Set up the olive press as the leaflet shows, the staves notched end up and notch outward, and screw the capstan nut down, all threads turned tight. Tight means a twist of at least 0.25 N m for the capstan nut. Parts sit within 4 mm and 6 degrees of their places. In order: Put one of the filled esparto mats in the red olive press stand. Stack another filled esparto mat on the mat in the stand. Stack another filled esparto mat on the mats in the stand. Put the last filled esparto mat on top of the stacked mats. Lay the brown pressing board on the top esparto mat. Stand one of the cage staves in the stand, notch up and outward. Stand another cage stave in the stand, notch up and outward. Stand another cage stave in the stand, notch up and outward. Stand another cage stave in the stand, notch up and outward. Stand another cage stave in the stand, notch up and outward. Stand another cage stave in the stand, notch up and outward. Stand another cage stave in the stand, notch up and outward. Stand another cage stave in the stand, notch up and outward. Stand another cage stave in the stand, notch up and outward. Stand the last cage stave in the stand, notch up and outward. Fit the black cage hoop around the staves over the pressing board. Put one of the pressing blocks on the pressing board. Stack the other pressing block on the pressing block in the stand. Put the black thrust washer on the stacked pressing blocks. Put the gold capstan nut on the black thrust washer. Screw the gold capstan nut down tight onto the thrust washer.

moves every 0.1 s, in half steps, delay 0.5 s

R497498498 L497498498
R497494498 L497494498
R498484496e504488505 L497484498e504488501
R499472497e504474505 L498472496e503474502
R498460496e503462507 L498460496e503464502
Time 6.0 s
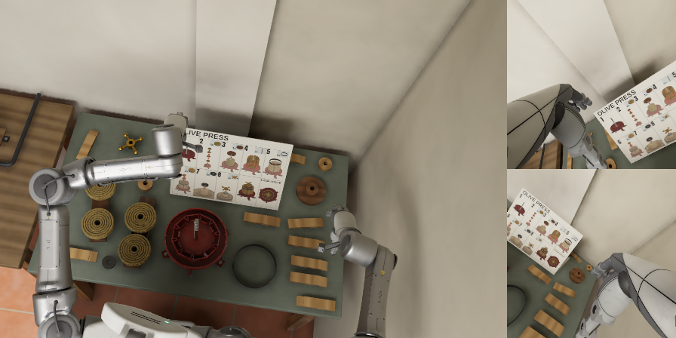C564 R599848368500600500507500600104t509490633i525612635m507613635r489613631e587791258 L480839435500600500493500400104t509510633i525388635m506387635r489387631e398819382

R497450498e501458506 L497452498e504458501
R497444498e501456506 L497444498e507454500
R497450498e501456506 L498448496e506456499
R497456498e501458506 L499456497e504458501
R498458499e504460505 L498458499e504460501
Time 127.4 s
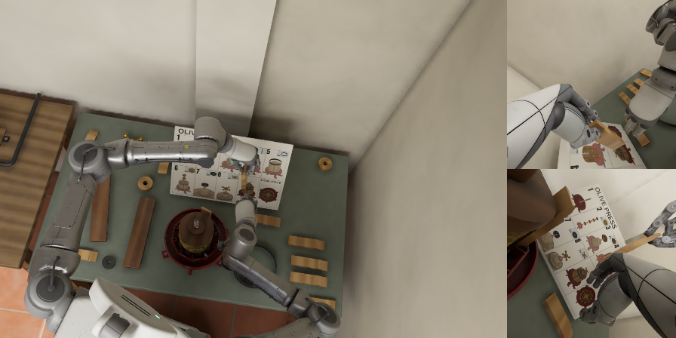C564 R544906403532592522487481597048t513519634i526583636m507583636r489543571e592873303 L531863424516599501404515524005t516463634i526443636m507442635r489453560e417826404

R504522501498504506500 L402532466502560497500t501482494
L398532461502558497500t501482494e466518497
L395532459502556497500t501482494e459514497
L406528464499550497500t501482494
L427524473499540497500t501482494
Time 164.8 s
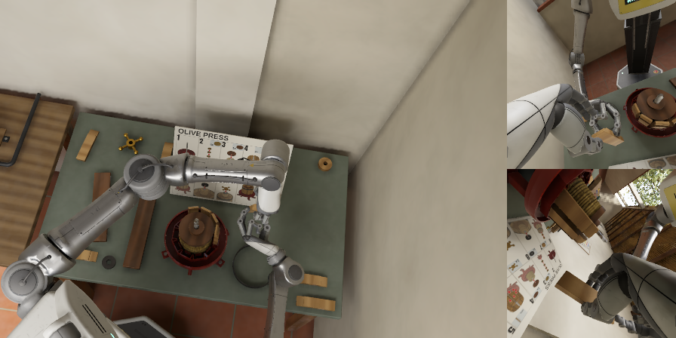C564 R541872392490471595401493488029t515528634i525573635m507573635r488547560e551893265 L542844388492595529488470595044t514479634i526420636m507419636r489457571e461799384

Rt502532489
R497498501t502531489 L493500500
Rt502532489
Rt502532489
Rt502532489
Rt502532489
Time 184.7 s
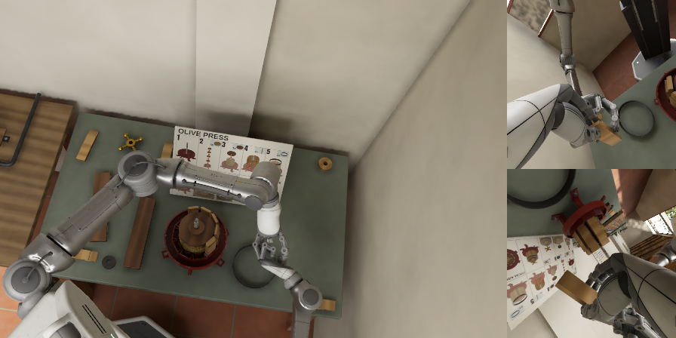C564 R556873373495478597404528501034t514525634i526575635m508575635r489547560e563882241 L552857372527595518498482598005t516463634i526442636m507441635r489453560e455811392

R498498496t500501500r500498504 Lt501482494
R498500482 Lt501482494
R500504464498500499500 Lt501482494
R505512446495498497500r500500501 Lt501482494
R514520435487494491500 L492498497t501482494
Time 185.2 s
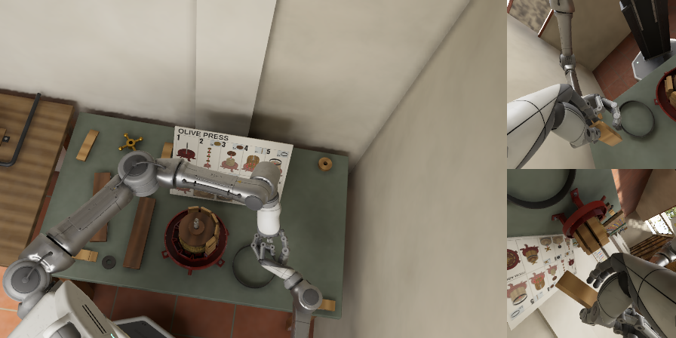C564 R556873373495478597404528501049t513518634i526583635m507583635r489545569e563882241 L552857372527595518498482598005t516463634i526442636m507441635r489453560e455811392

R531530442471484478500 L478504493500498500500t501482494
R549536455456476469500 L463512487501496503500t501482494
R559538465447472465500 L437524482501494503500t501482494e452510536
R560538468443472462500 L418534475498492503500t501482494e440516544
R558536467443472460500 L409534471498492503500t501482494e436514542
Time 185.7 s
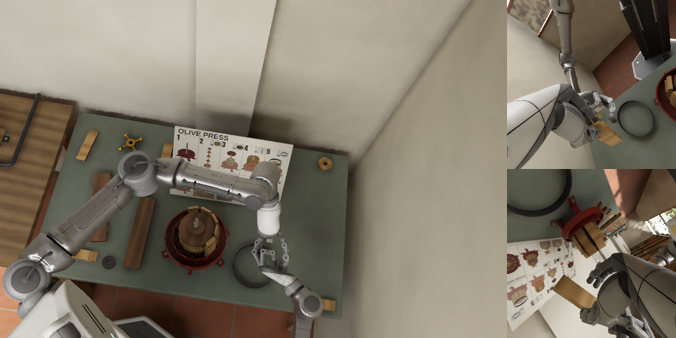C564 R557875364493482598404529499048t513519634i526583635m507583635r489544571e564878231 L552857372527595518498482598005t516463634i526442636m507441635r489453560e454811392

R556536465443472460500 L408534468499492504500t501482494e441516535
R558538464442472461500 L409536466498492506500t501482494
R558538467442472461500 L411536468498490506500t501482494
R555542472442472461500 L411538468498490506500t500482494
R554540473443472460500 L408538468497492505500t500482494
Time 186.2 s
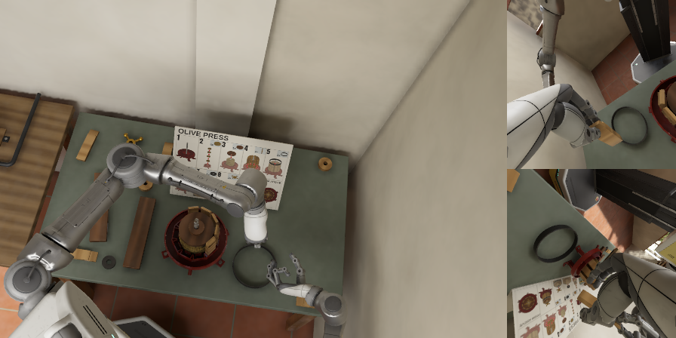C564 R570888353473527592420548463048t513519634i526583635m507583635r489544571e579851237 L538863368524595520493482598005t516463634i526442636m507441635r489453560e440813402

R552540472443472460500 L408536468497492505500t500482494e443512520
R550542471443474460500 L413534469498492506500t500482494
R550544471444474458500 L431526474499494504500t500482494
R547546473446474459500 L452518482498496503500t500482494
R537550481456478469500 L475508491t500482494
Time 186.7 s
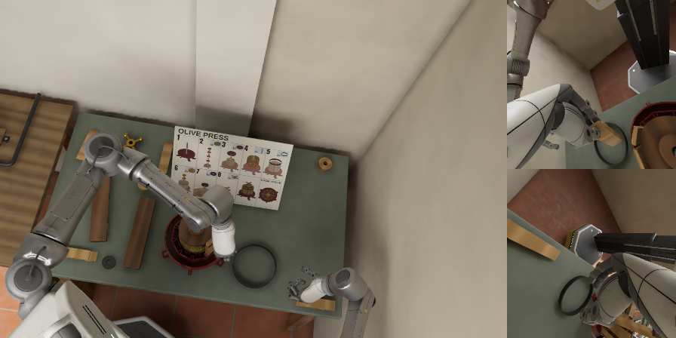C564 R587903341472580554455539419048t513519634i526583635m507583635r489544571e584838257 L512874358517596521485481597005t516463634i526442636m507441635r489453560e423818409

R523552487471486478500 L491504496499498502500t500482494
R510534492484492487500 Lt500482494
Lt500482494
R497498501 L497496498t500482494
Lt500482494
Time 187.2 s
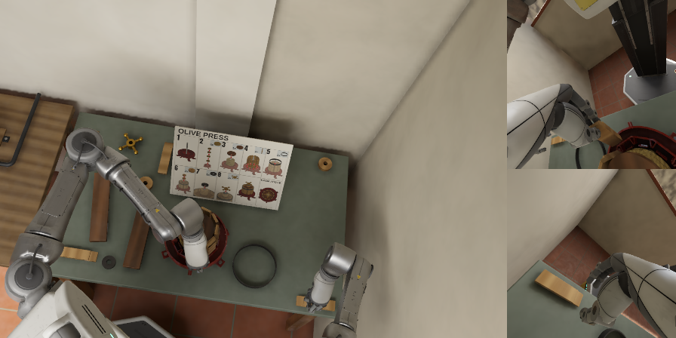C564 R600915333493599510483509402048t513519634i526583635m507583635r489544571e580837280 L496880353513597521480482596005t516463634i526442636m507441635r489453560e413820412

Lt500482494
Lt500482494
Lt500482494
R497496498 Lt500482494
R498496496 L497500501t500482494
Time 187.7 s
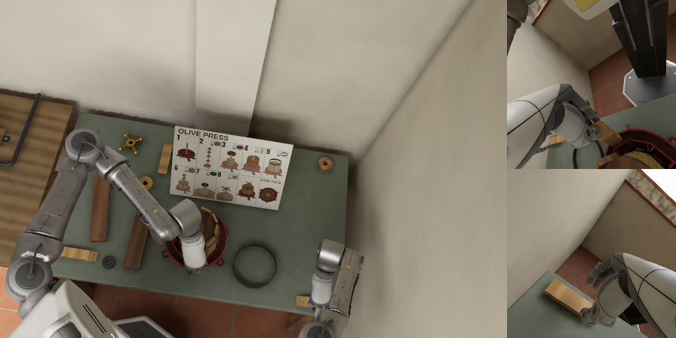C564 R603922331499600500488500401048t513519634i526583635m507583635r489544571e578839284 L496880353513597521480482596005t516463634i526442636m507441635r489453560e413820412

Lt500483494
Lt500483494
Lt500482494
Lt500483494
R496508499 L497500505t500483494
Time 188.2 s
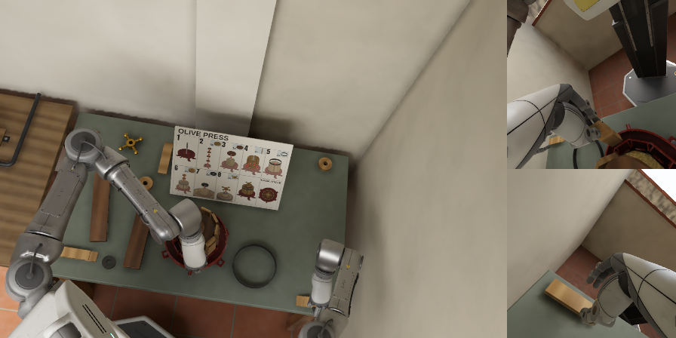C564 R603921331500600500488500401048t513519634i526583635m507583635r489544571e578839284 L496881353513597521480482596005t516463634i526442636m507441635r489453560e413820412

R496526499 L494504516498496499500t500483494
R497544501 L493508524498494499500t500483494i498510496
R497554501 L494510527499496497500t500483494
R497548498 L494510520t500483494
R497530498501500498500 L494510508500498500500t500482494i497509496
R497512498 L497508501t500482494i497508497
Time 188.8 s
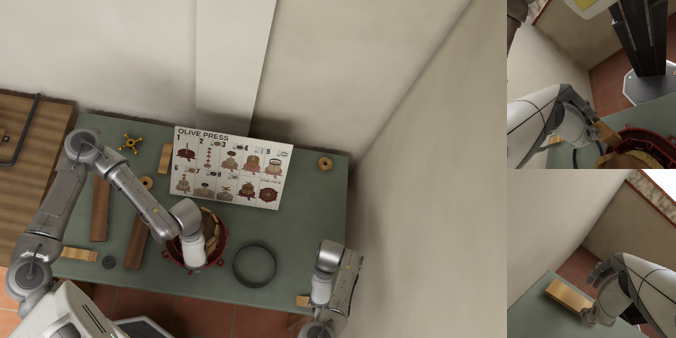C564 R603924331500600500488500401048t513519634i526583635m507583635r489544571e578841285 L496881354513597521478482596005t516463634i526442636m507441635r489453560e412821412

L497506498t500482494
L495504497t500482494
L491500492t500483494i497510496
L491500489t500483494
L491500489t500483494
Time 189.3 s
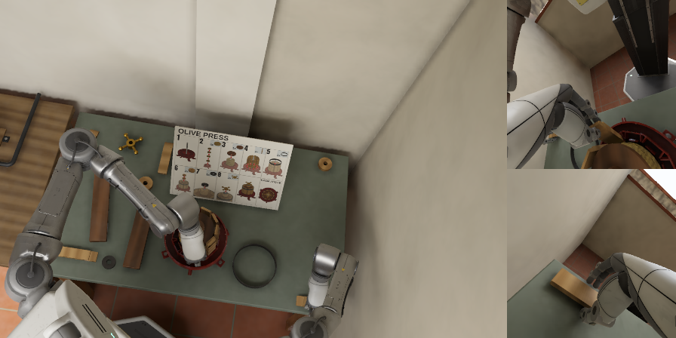C564 R603935331500600500488500401048t513519634i526583635m507583635r489544571e575847288 L495884359513597520476483596005t516463634i527442636m508441635r489453560e409823413

L496500495496500502500t500483494
L503500507491500506500t500483494
L508500517486500507500t500483494
L512502525482500509500t500483494
L513506530481500511500t500483494
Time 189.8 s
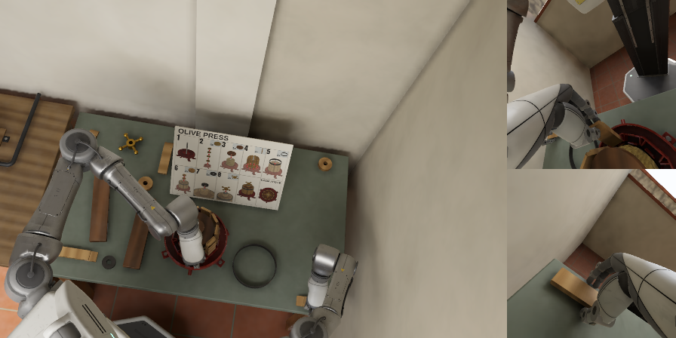C564 R603935331500600500488500401048t513519634i526583635m507583635r489544571e575847288 L494885357513597521476483596005t516463634i526442636m508441635r489453560e409823413

L515510532480500513500t500483494
L512514525483500511500t500483494
L507516514489500505500t500483494
L501512506t500483494
L498504503t500483494
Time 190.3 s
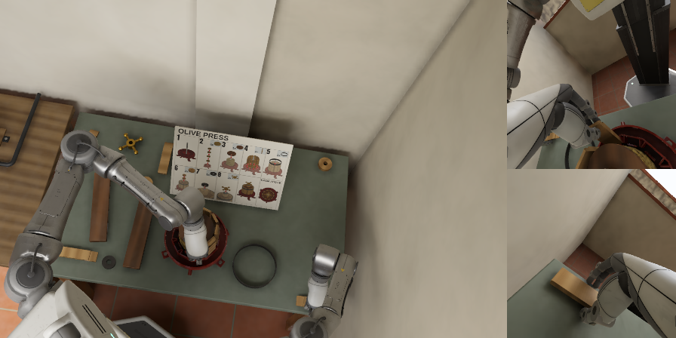C564 R603935331500600500488500401048t513519634i526583635m507583635r489544571e575847288 L497886361505600507477494597005t516463634i526442636m508441635r489453560e410826413

L497500501t500483494
Lt500483494
Lt500483494
Lt500483494
Lt500483494
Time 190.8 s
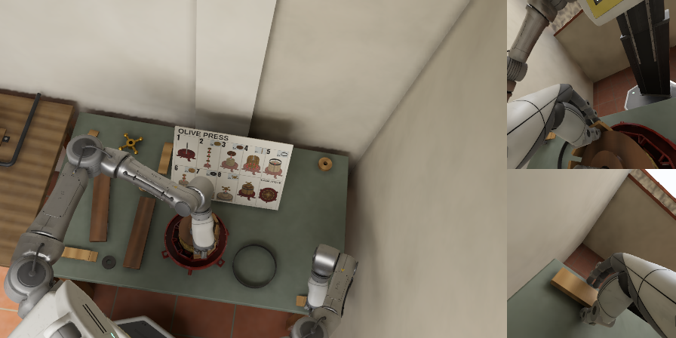C564 R603935331500600500488500401048t513519634i526583635m507583635r489544571e575847287 L499890365501600498477502597005t516463634i526442636m508441635r489453560e412830412

Rt500503500i500496500m500496500 Lt500491497i499505498m499504498
Rt501507500i500493500m500493500 Lt500499500i500501500m500501500
Rt502510500i500490500m500490500 Lt500501500i500499500m500499500
Rt502511500i500489500m500489500
Rt501509500i500494500m500495500 Lt500500499i500499500m500499500
Rt500504499i499497499m500498499 Lt500500499i500498500m500499500
Rt501517495i498492497m499493496r500500497 Lt499504500i500494500m500495500
Rt503529490i497486495m499487494 Lt499508500i500488500m500490500r500502505
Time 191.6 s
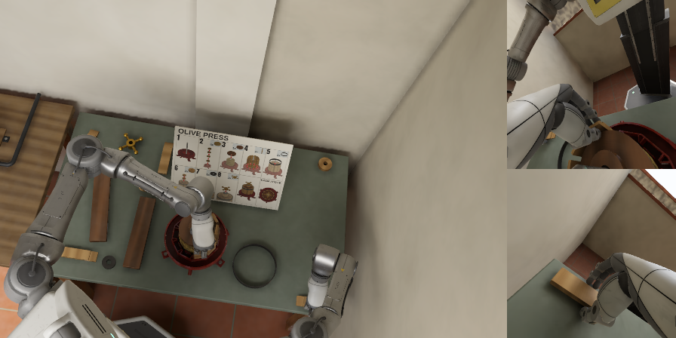C564 R603935331500600500488500401039t514523634i526578635m507578635r489544571e575847288 L499890365501600499477501597007t516464635i527441636m507441636r489453560e412830412

Rt503531489i498485495m499486494r500500497 Lt498510500i499487500m500488500r500501505
Rt503532489i498483495m500484494r500500497 Lt498510500i499488500m499488500r500501506
Rt503531489r500500497 Lt498510500i499489500m499489500r501501506
Rt503531489r500500497 Lt499506500
Rt503531489r500500497 Lt500502500r500502504
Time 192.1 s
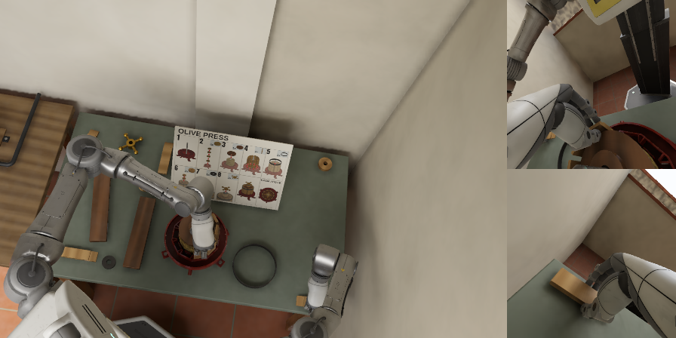C564 R603935331500600500488500401030t515527634i526573635m507573635r489544570e575847288 L499890365501600499477501597013t516467634i526437636m507437636r489453560e412830412

Rt503531489r500501497 Lt500499500i500499499r500501502
Rt503531489r500501497
Rt503531489r500501497
Rt503531489r500501498
Rt503531488
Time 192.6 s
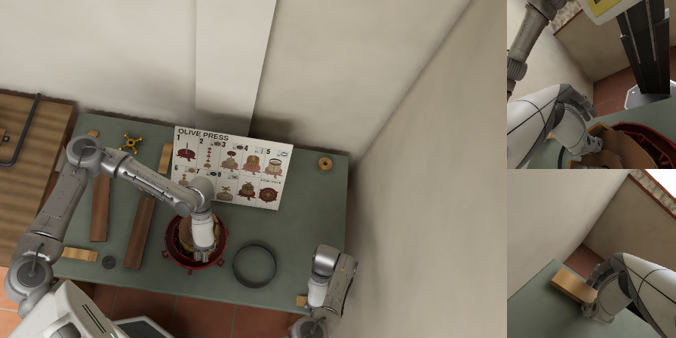C564 R603935331500600500488500401029t515528634i526573635m508573635r489544565e575847288 L499890365501600499477501597044t513481634i525420636m507420636r489456569e412830412

R498484499t503531488r500502499 L497494498e503494499
R498462499t503531489 L497484498e504484501
R494434498t503531489 L496466499e504482501
R489410498503502502500t503531489 L496444499e504474501
R469408499511504512500t503531489 L500434478505492496500e498462503
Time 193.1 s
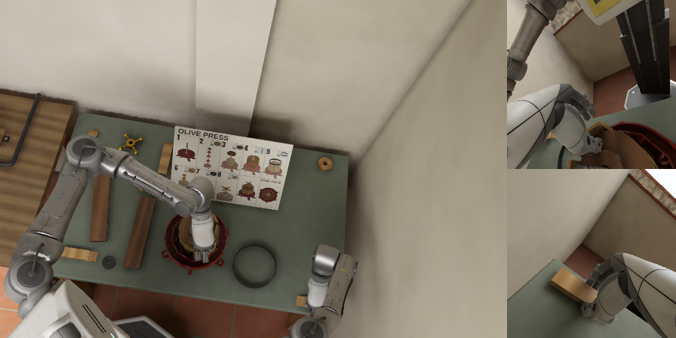C564 R603935331500600500488500401029t515528634i526573635m508573635r489545561e575847288 L499890365501600499477501597043t514479634i525419635m507420636r489457571e412830412

R437432497522506529500t503531489 L509444439513480487500e501460503
R414454496531508540500t503531489 L515456409519472479500e507460500
R402462495538510544500t502531489 L518458397519470474500e522466496
R397466496540510548500t502531489 L517462391519470474500e543480490
R396470498539510550500t502531489 L517464391519468474500e567504482
